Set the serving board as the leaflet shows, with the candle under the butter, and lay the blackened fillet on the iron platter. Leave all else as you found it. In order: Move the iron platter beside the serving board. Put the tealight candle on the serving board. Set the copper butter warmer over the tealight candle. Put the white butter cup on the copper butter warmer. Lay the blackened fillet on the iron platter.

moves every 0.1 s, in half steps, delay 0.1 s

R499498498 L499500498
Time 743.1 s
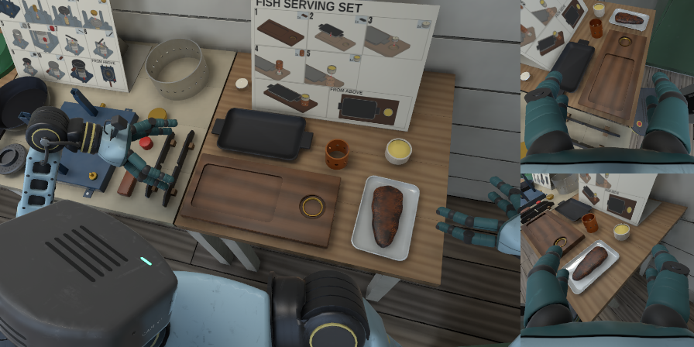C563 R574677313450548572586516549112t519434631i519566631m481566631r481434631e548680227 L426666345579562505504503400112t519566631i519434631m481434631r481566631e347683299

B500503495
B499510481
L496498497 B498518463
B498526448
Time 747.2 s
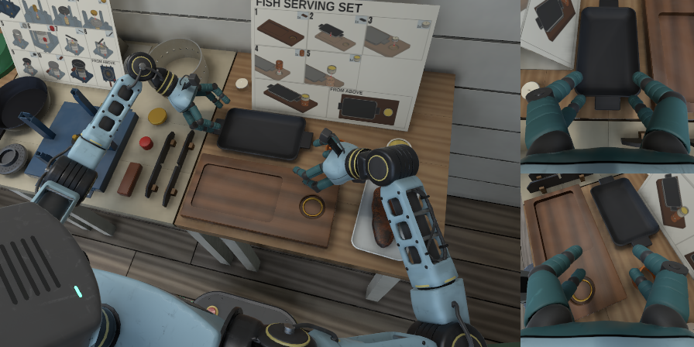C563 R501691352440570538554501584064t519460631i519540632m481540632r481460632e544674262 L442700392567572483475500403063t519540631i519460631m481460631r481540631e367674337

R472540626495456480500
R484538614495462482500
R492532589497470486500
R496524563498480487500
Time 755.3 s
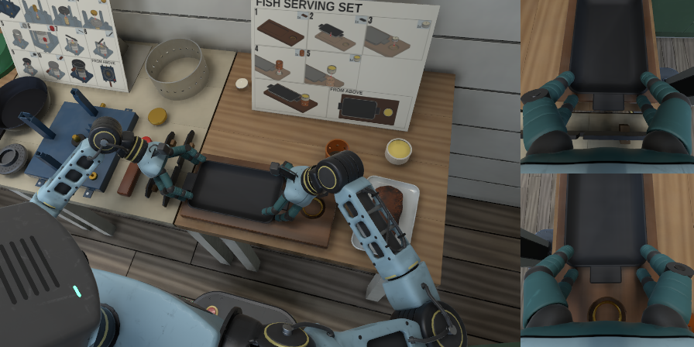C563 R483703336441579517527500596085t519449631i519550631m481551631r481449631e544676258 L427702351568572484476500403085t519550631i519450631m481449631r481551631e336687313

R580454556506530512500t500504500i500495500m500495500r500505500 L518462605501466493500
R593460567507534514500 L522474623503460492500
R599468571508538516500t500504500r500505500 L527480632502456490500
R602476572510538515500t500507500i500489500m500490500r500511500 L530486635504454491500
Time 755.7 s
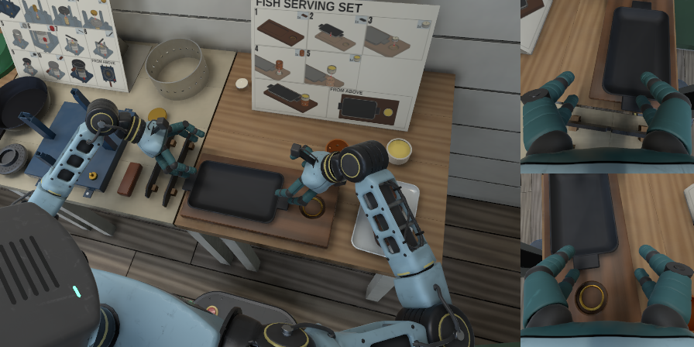C563 R495696345439574528541499591078t519452631i519547631m481547631r481452631e546674258 L430696368572570496493501400085t519551631i519450631m481449631r481551631e343686319

R602484572510538515500t500501500i500499500m500499500r500502500 L533490636504454491500t500494500i500506500m500505500r500494500
R594490566509536513500 L538498633504454491500t500488500i500512500m500512500r500488500e566496538
R582496559508532512500t500498500 L542504631504454491500t500488500i500512500r500488500e573494537
R564500546506526508500 L548512630504454491500t500490500i500511500m500511500r500489500e578492534
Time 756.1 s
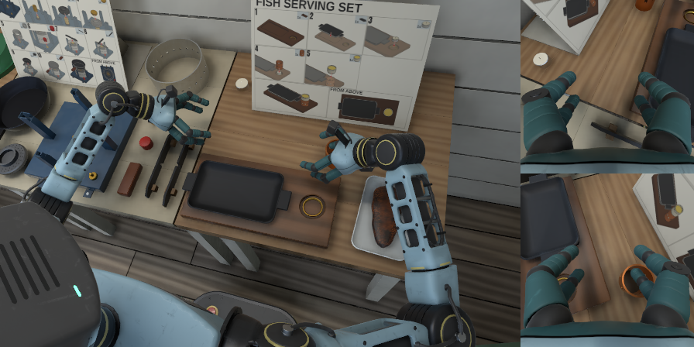C563 R511693357440568543558500581073t519455631i519544631m481544631r481456631e545674259 L436695389574566513517501401070t519543631i519457631m481455631r481544631e353685326

R546500533505520504500 L554518628504454491500t500495500i500505500m500504500r500495500e583488534
R527500518504512503500r500499500 L558524623504454491500t500497500i500504500m500505500r500496500e589484533
L559526620504454491500t500497500i500504500m500505500r500495500e592476532
L558526610505456493500t500493499i500511499m500512499r500489499e593470529
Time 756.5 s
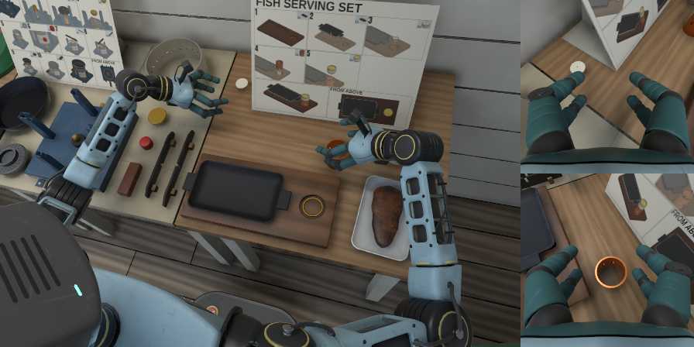C563 R518693362443565550566500575074t519454631i519545631m481545631r481455631e545674260 L444698410572562531540500408055t519536631i519464631m481463631r481537631e366682331

L552524597505462493500t500500499i500501500m500501500r500499500e590466526
R499498498 L541520576504470495500t500502500i500498500
L528516555504476498500
L516510532
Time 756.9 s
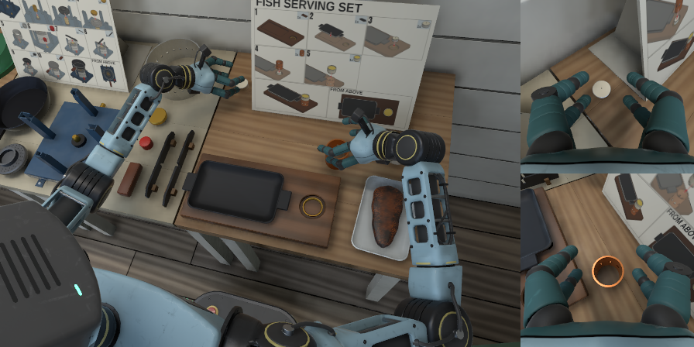C563 R519693363443564551567500575074t519454631i519545631m481545631r481455631e545674259 L452701426567559545556499417051t519534631i519467631m481466631r481533631e379677335

hold
hold
L498498501502498499500
hold
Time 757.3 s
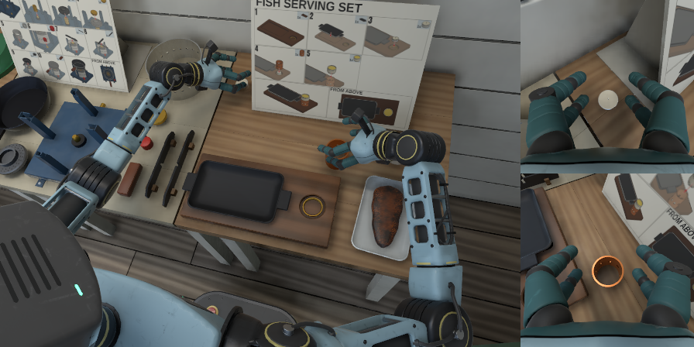C563 R519693362443564551567500575074t519454631i519545631m481545631r481455631e545674259 L454702429565559549560500420054t519535631i519465631m481465631r481534631e381676335

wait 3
R497498499
R495498498
L496498497
hold
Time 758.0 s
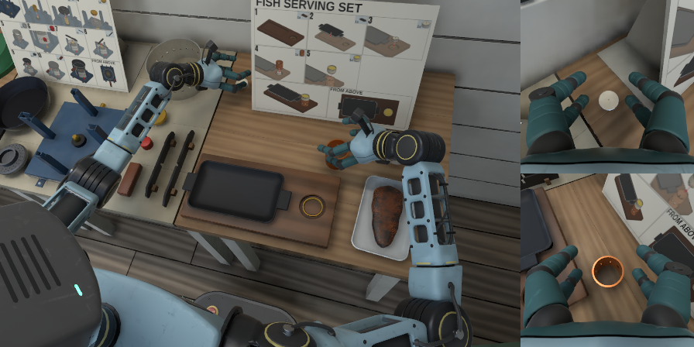C563 R518693363443564551567500575074t519454631i519545631m481545631r481455631e545674259 L454702429565558549560500420054t519535631i519465631m481465631r481534631e381676335

R497498499
L497498499
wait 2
L504518498
L509534500
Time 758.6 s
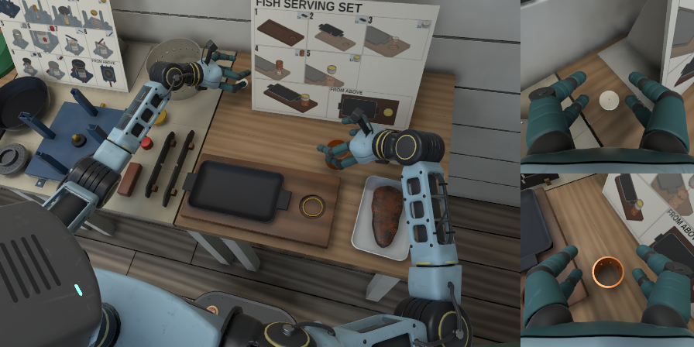C563 R518693363443564551567500575074t519454631i519545631m481545631r481455631e545674260 L454703429565558549560500420054t519535631i519465631m481465631r481534631e381676335

L512544501498500501500
L511540504t500494500i500506500m500506500r500494500
L505530502t500488500i500512500m500512500r500488500
L503520501t500488500i500512500m500512500r500488500
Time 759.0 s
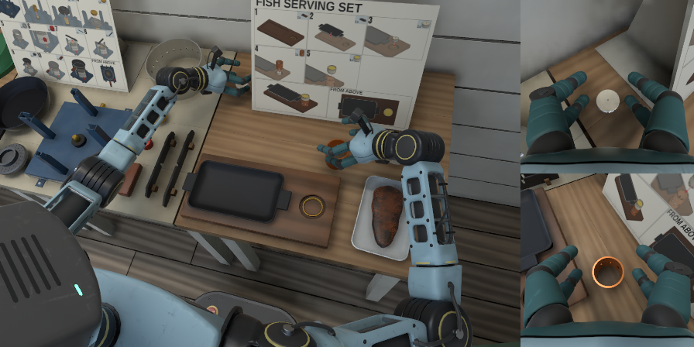C563 R518693363443564551567500575074t519454631i519545631m481545631r481455631e545674260 L456709430565559549560500420044t519530631i519469631m481469631r481530631e384675335

Lt500488500i500512500m500513500r500488500
Lt500488500i500513500m500513500r500488500
Lt500500499i500502499m500503499r500497499
Lt500500499i500504498m500508497r500492497
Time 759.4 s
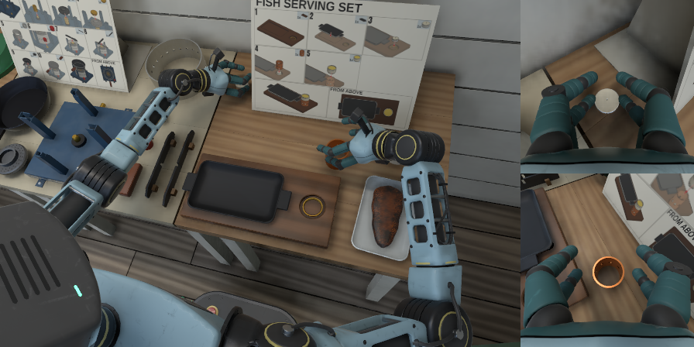C563 R518693362443564551567500575074t519454631i519545631m481545631r481455631e545674260 L456710430564559549560500420018t519517631i519483631m481476633r481524632e385674336

Lt500499498i500506497m500513495r500487495
hold
Li500505498
Li500502499
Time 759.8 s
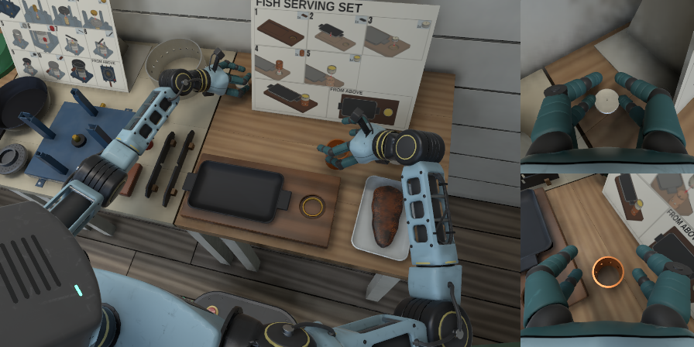C563 R518693363443564551567500575074t519454631i519545631m481545631r481455631e545674260 L456711430564559549560500420012t519516629i519488628m481476631r481524631e385674336

hold
L495498496
L486482494
L477464489502500499500
L475444468502504499500
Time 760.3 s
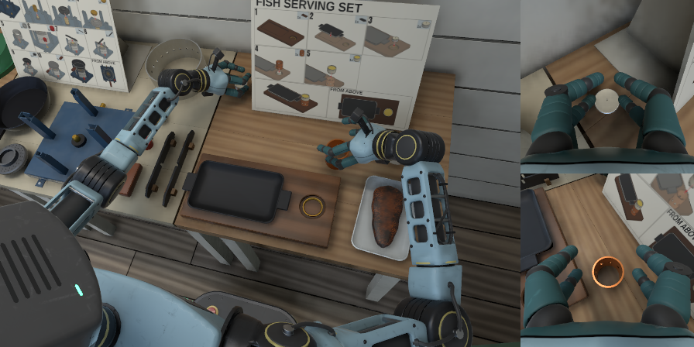C563 R518693363443564551567500575074t519454631i519545631m481545631r481455631e545674260 L455709430564559549561500420012t519516629i519488628m481476631r481524631e383676335

L479436441502508499500
L491436412500514500500e441542476
L505444394500518500500e448542473
L518458385500520500500e460540471
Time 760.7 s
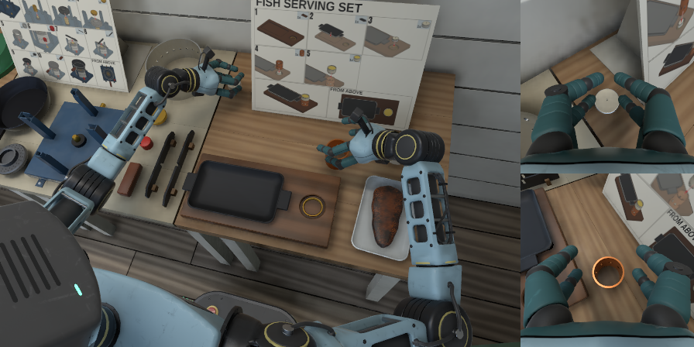C563 R518693363443564551567500575074t519454631i519545631m481545631r481455631e545674260 L453699419567559546556501417012t519516629i519488628m481476631r481524631e373682332

L531470379500522500500e469534471
L541482378500522500500e481532471
L548488379498522501500e491528473
L554494381497524499500
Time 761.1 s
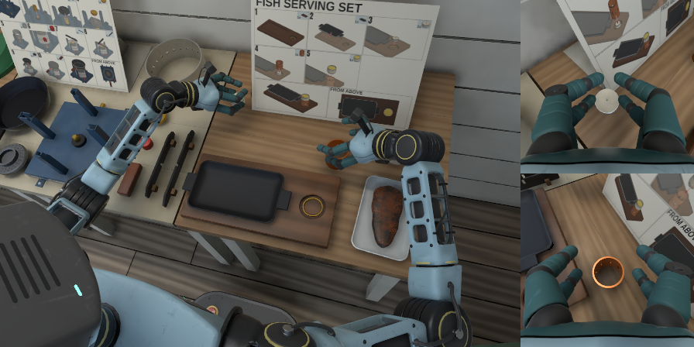C563 R518693363443564551567500575074t519454631i519545631m481545631r481455631e545674260 L459696400571559539547501412012t519516629i519488628m481476631r481524631e369688327

L556494382497524499500
L556496382499524498500
L556498382499522498500
L556500382500522500500
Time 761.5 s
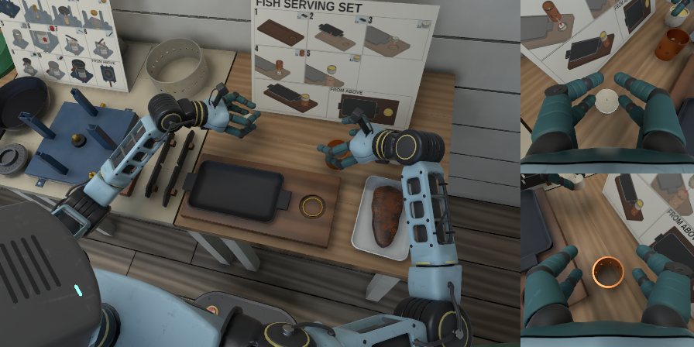C563 R518693363443564551567500575074t519454631i519545631m481545631r481455631e545674260 L468695382575559530536501407012t519516629i519488628m481476631r481524631e369691324

L559502382500524500500e523520479
L560504384500524500500
L563506385497522499500
L565508384497522499500
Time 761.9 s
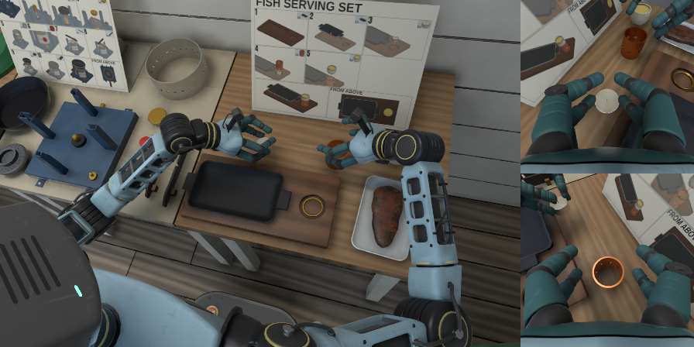C563 R518693363443564551567500575074t519454631i519545631m481545631r481455631e545674260 L477696364578559521525501403012t519516629i519488628m481476631r481524631e372694320

L569510384499522498500
L571514383500524500500e545514477
L574516384500524500500e550512475
L571518392500522500500e549510477
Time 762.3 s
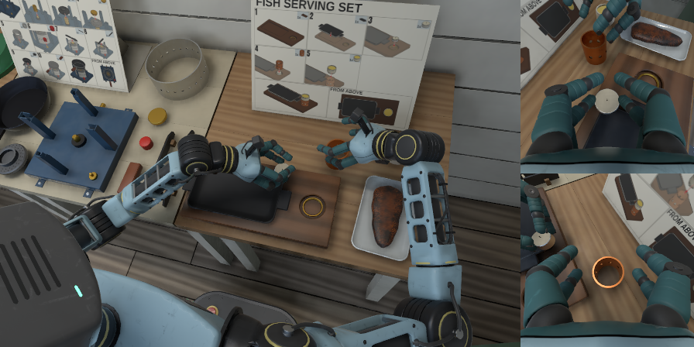C563 R518693363443564551567500575074t519454631i519545631m481545631r481455631e545674260 L489698345580559511513501401012t519516629i519488628m481476631r481524631e378697317

L564516405500520500500e545508479
L550514425500516500500e537504484
L535510444e528502488
L520506465499506498500
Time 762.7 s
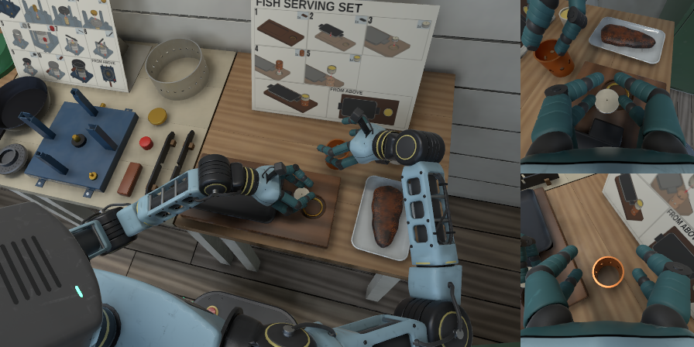C563 R518693363443564551567500575074t519454631i519545631m481545631r481455631e545674260 L498701332580559504504501400012t519516629i519488628m481476631r481524631e385697314

hold
hold
hold
hold
hold
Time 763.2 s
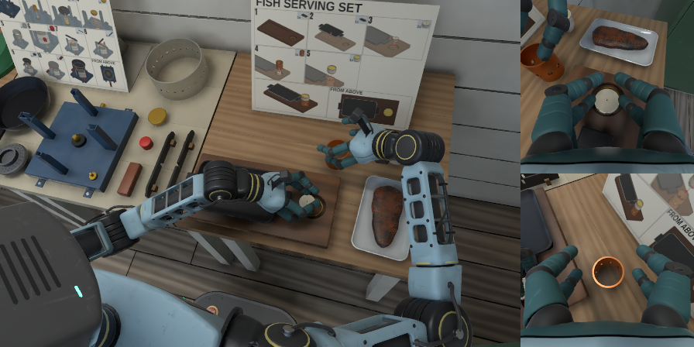C563 R518693363443564551567500575074t519454631i519545631m481545631r481455631e545674260 L500701330581559502503500400012t519516629i519488628m481476631r481524631e386698313

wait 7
L508508498
L517518498
L517526498
L513526498m500512496
L504522498t500504501i500494502m500507498r500493498
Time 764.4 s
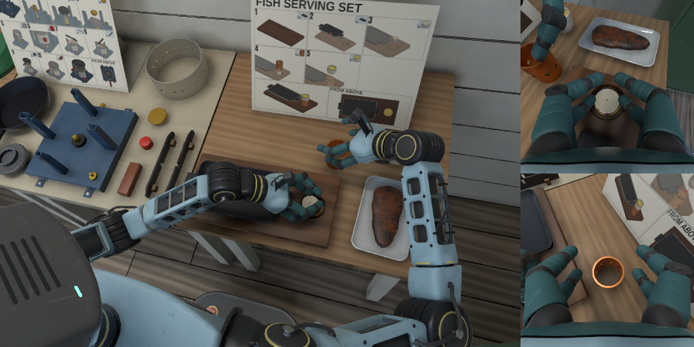C563 R518693363443564551567500575074t519454631i519545631m481545631r481455631e545674260 L502704330581559502503500400012t519516629i519488628m481476631r481524631e387698313

L499514498t500513502i500484503m500497500r500504500
L497504499t500518502i500478503m500490500r500510500
L499496498t500515501m500489500r500511500
L499494498m500489499
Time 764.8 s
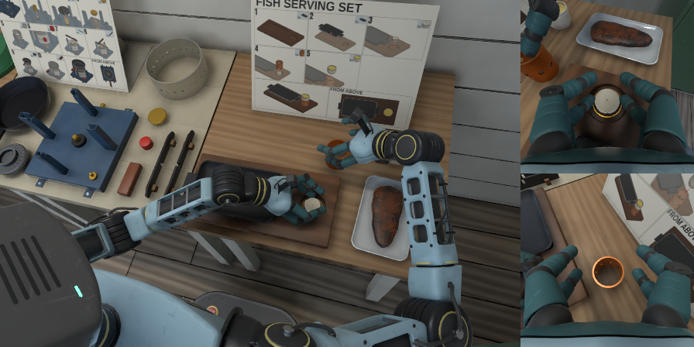C563 R518693363443564551567500575074t519454631i519545631m481545631r481455631e545674260 L502706330581559502503500400041t519530631i519473631m481473631r481528631e387698312

Li500495500m500489500r500509500
Lm500491500r500509500
Lm500498500r500507500
Lm500501500
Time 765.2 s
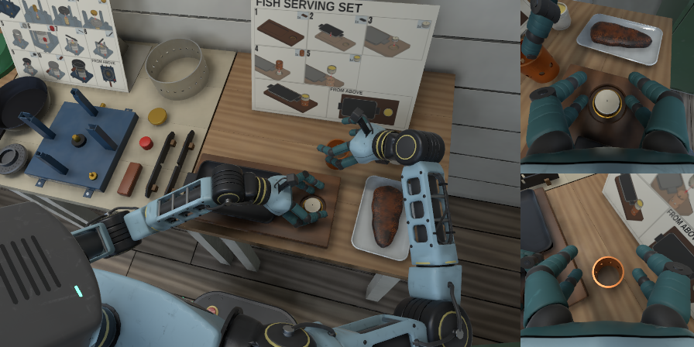C563 R518693363443564551567500575074t519454631i519545631m481545631r481455631e545674260 L503706330581559502503500400053t519535631i519466631m481463631r481536631e387698312

L497498499m500502500r500501500
R497500499 L496494500t500507500i500493500m500495500r500504500
R496514502 L487480502t500515500i500484500m500486500r500512500
R493528504501502502500 L472464507501498502500t500514500
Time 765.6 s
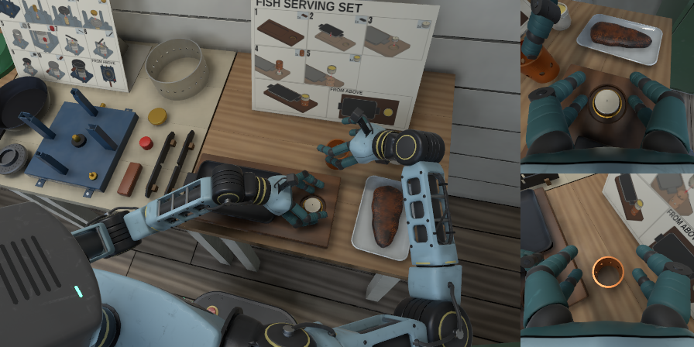C563 R518694363443564551567500575074t519454631i519545631m481545631r481455631e545674260 L502705330581559502503500400065t519542631i519460631m481459631r481542631e387698313

R492542506 L441458521501494502500e467500510
R490546507 L409458533499490503500e440504510
R492542506 L384462541499488503500e420506509
R492534506t500505500i500494500m500494500r500506500 L371466546500488504500e410502508
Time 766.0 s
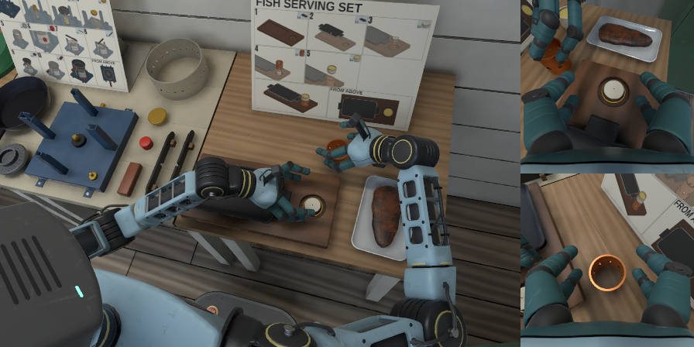C563 R517701364442563552567501574074t519454631i519545631m481545631r481455631e543677260 L491699335580560506507500400084t519550631i519450631m481450631r481550631e379698314

R493524504t500511500i500488500m500488500r500512500 L367466547500488504500
R496514500t500511500i500488500r500512500 L367468547498486505500
R497508499t500512500i500488500m500488500r500512500 L365466548498486505500
Rt500512500i500488500m500488500 L365466548498486505500e404482497
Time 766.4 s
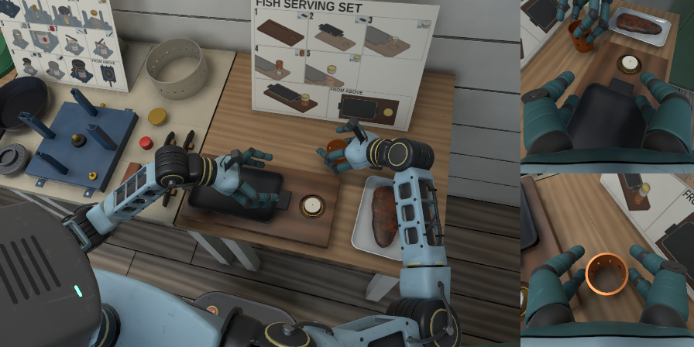C563 R517704365443563552567500574051t519466631i519534631m481535631r481465631e542678260 L470693342578561511514500401084t519550631i519450631m481450631r481551631e363697315

Rt500503500i500499500m500498500r500502500 L365466548498486505500e404478493
Rt500500499i500497499m500493499r500507499 L365466548500486504500e407474489
Rt500501498i500494498m500488497r500513498 L367468547500486504500e408468486
Rt500503499i500492498 L367466547500486504500e408466482
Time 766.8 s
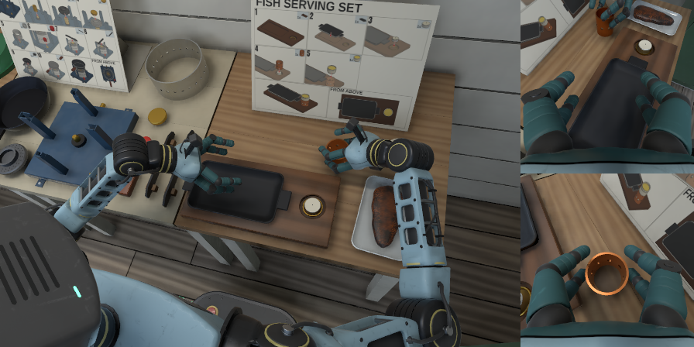C563 R517704365443563552567500574041t519471631i519528630m481534631r481465631e542678260 L449688350576563517522500402084t519550631i519450631m481450631r481551631e348694313

Rt500503499m500488498r500513498 L368466549500486504500e410462478
L366466550498486505500e416460475
L365466548498486505500e423458472
L367466547499486507500e430460468
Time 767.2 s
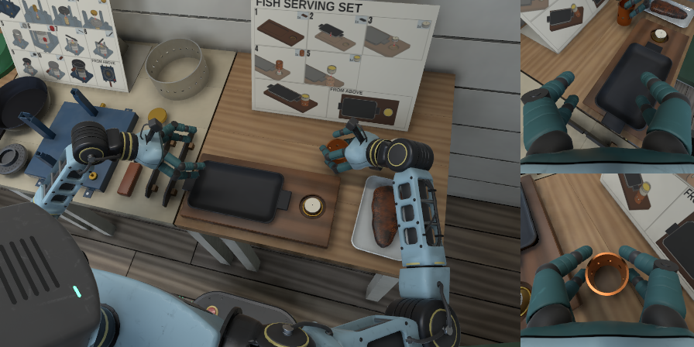C563 R517704365443564552567500574032t519474630i519522629m481534631r481465631e542678260 L428683358573565522529499404084t519550631i519450631m481450631r481551631e334688309

L377468545500486504500
L390472540500488504500
L413478531500490504500
L435484522
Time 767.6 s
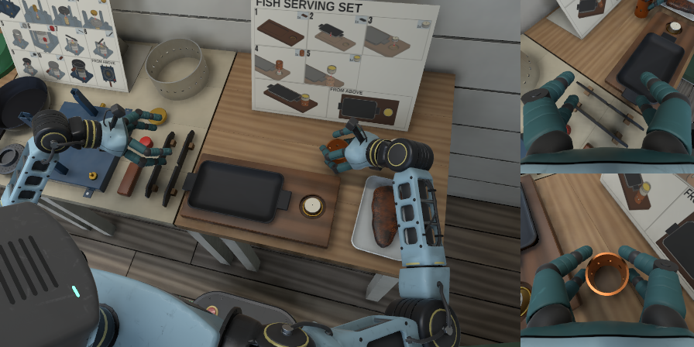C563 R516704365443564552567500574032t519474630i519522629m481534631r481465631e542678260 L410679365570566526535500406084t519550631i519450631m481450631r481551631e326683305

L460490514
hold
hold
hold
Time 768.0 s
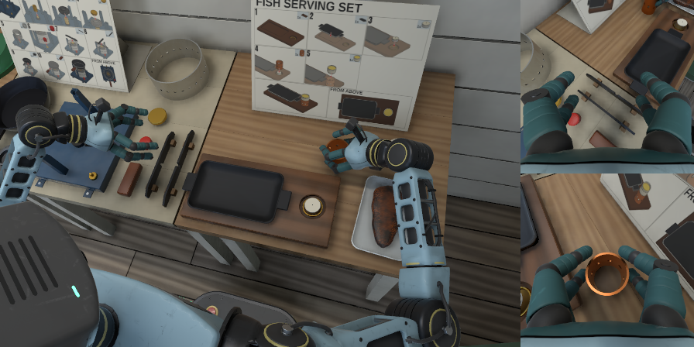C563 R516704365443564552567500574032t519474630i519522629m481534631r481465631e542678260 L406677367569567528537500407084t519550631i519450631m481450631r481551631e324681304

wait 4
L502500499
hold
hold
hold
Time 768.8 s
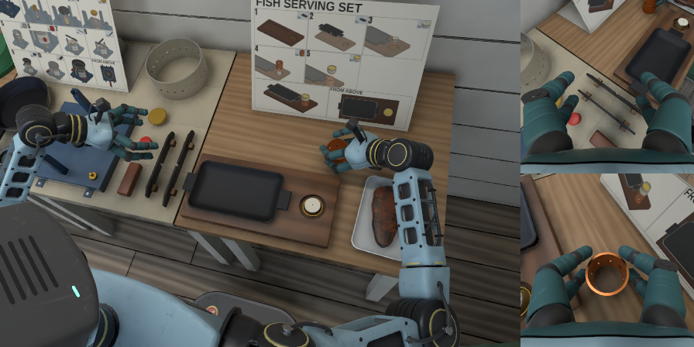C563 R516704365443564552567500574032t519474630i519522629m481534631r481465631e542678260 L406678367569567528537500407084t519550631i519450631m481450631r481551631e324681304

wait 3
R499478498503500501500
R497458495
R491438478
R480432456502498499500
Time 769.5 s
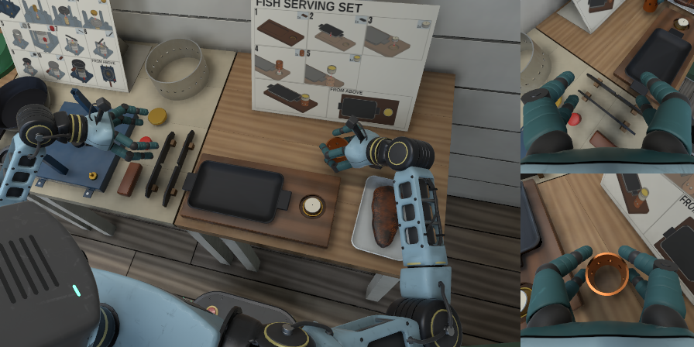C563 R516699364443563552567500574032t519474630i519522629m481534631r481465631e543677259 L406678367569567528537500407084t519550631i519450631m481450631r481551631e324681304

R466448428500496500500
R451468404500492500500e532466417
R443486388501492502500
R440494382501490502500
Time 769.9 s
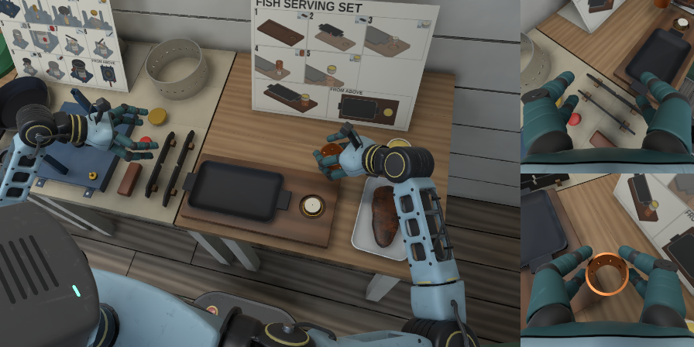C563 R510693351442563552566499575032t519474630i519522629m481534631r481465631e548672248 L406678367569567528537500407084t519550631i519450631m481450631r481551631e324682304

R441496389
R447498399498490501500
R456498422
R466498441
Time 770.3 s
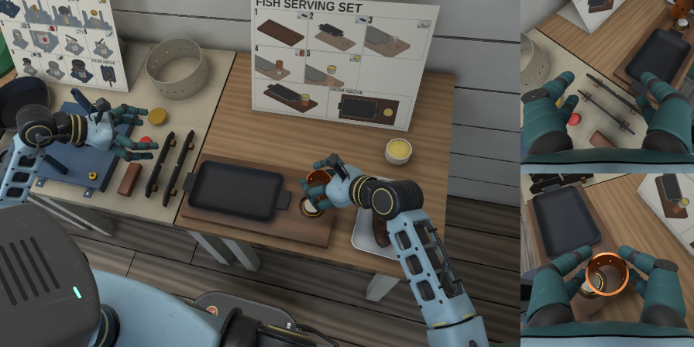C563 R502693335440563550563499578032t519474630i519522629m481534631r481465631e551661233 L406678367569567528537500407084t519550631i519450631m481450631r481551631e324682304

R479498463
hold
hold
R498498496500498500500
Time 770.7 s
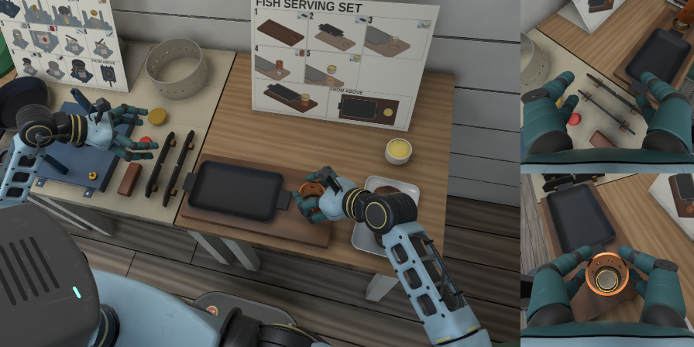C563 R499693331439563548562499579032t519474630i519522629m481534631r481465631e551658230 L406678367569567528537500407084t519550631i519450631m481450631r481551631e324682304

hold
hold
hold
hold
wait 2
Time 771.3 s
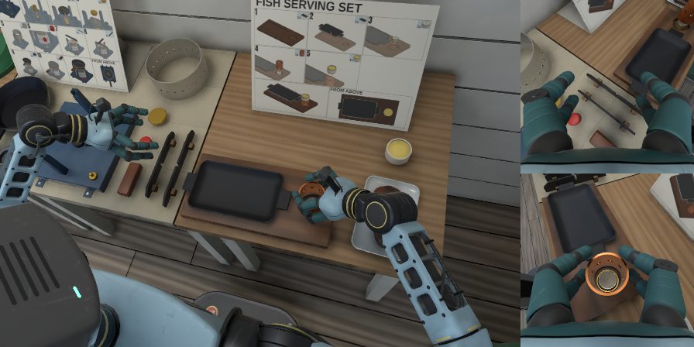C563 R499693331439563548561499579032t519474630i519522629m481534631r481465631e552658230 L406678367569567528537500407084t519550631i519450631m481450631r481551631e324682304

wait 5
R501516497
R501532497
R501540497
R499536498
R499526498t500495501i500505501m500493499r500507499
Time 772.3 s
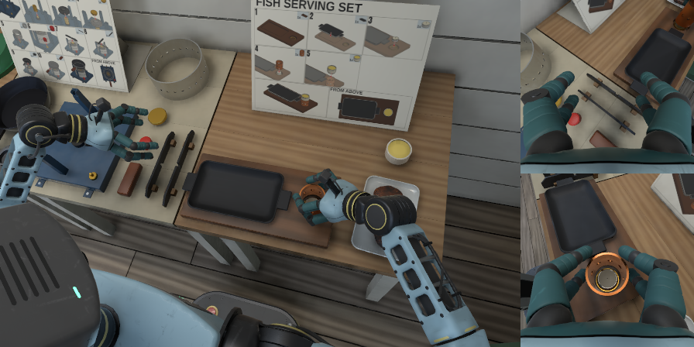C563 R499697331439563548561500579032t519474630i519522629m481534631r481465631e551660230 L406678367569567528537500407084t519550631i519450631m481450631r481551631e324682304

R499516498t500487501i500516502m500503500r500497500
Rt500482501i500522502m500511500r500490500
Rt500485501i500519501m500512500r500490500
Ri500512500m500510500r500491500
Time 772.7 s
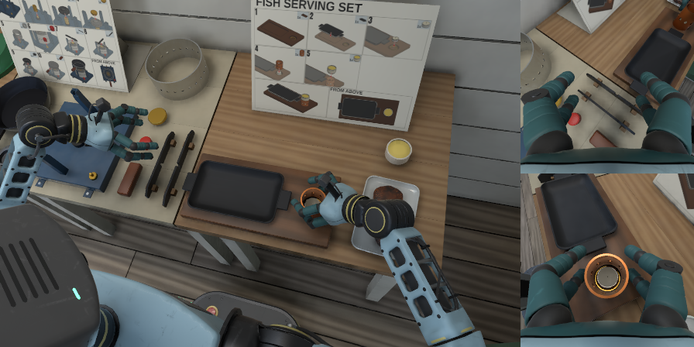C563 R499700331439563548561500579061t519460631i519537631m481539631r481460631e551661230 L406678367569567528537500407084t519550631i519450631m481450631r481551631e324682304

Rt500497500m500504500r500496500
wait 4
R501500497
hold
hold
hold
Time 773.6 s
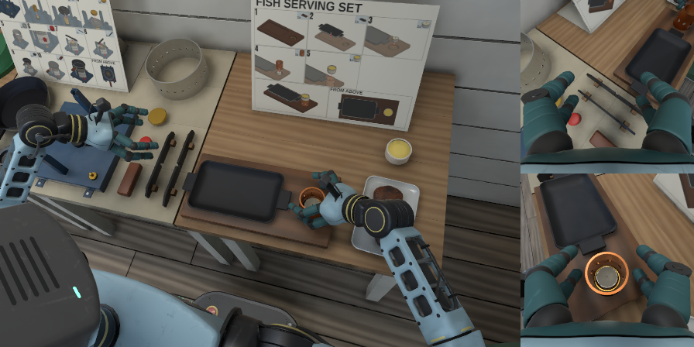C563 R499700331439563548561499579075t519454631i519545631m481546631r481454631e551661230 L406678367569567528537500407084t519550631i519450631m481450631r481551631e324682304

R499476498
R502450499i500501500
R517426507500506500500
R539420519497516499500
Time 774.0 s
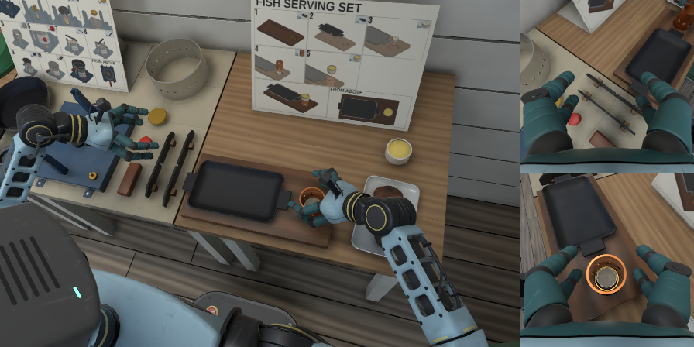C563 R500694332439563548562499578075t519454631i519546631m481546631r481454631e551658230 L406678367569567528537500407084t519550631i519450631m481450631r481551631e324682304

R568446537496528497500
R593478551495538498500
R612506562494544496500
R621518566494548496500
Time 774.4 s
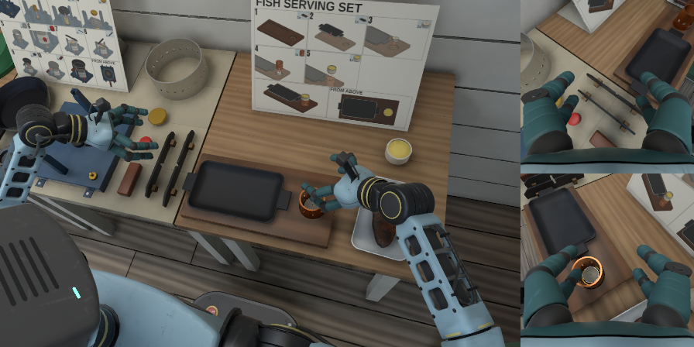C563 R513689339449565556574501567075t519454631i519546631m481546631r481454631e553653232 L406678367569567528537500407084t519550631i519450631m481450631r481551631e324682304

R624524567495550496500
R622528568495550496500
R622528568495550494500
R620528569493550495500
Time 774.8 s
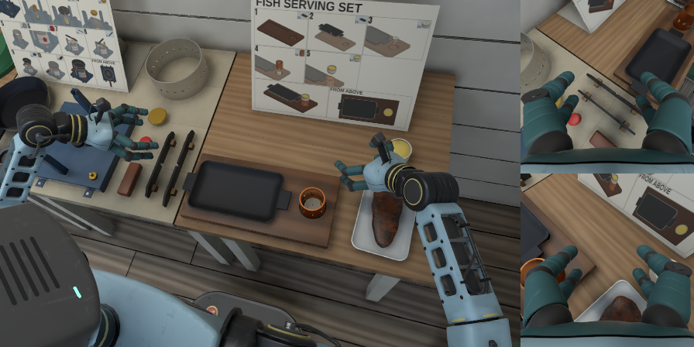C563 R533693350466568565589502545075t519454631i519546631m481546631r481454631e553658237 L406678367569567528537500407084t519550631i519450631m481450631r481551631e324682304

R612526566493546495500
R600524559495542494500
R577520546495534496500
R557514532498526496500
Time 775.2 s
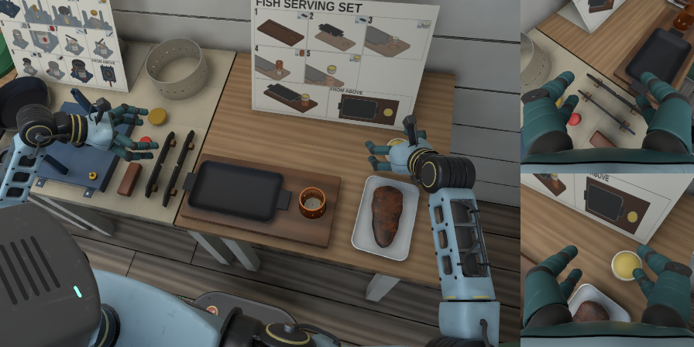C563 R550696360482571569597501524075t519454631i519546631m481546631r481454631e551665246 L406678367569567528537500407084t519550631i519450631m481450631r481551631e324682304

R534510519498516496500
hold
hold
hold
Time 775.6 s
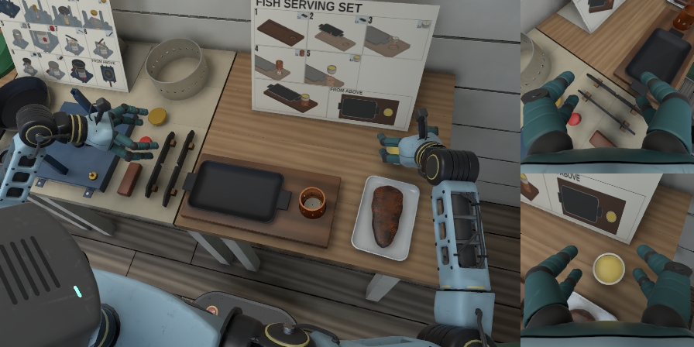C563 R555698362488571569599500517075t519454631i519546631m481546631r481454631e550667249 L406678367569567528537500407084t519550631i519450631m481450631r481551631e324682304

hold
hold
R499512503
R500526509502502499500
R500538513
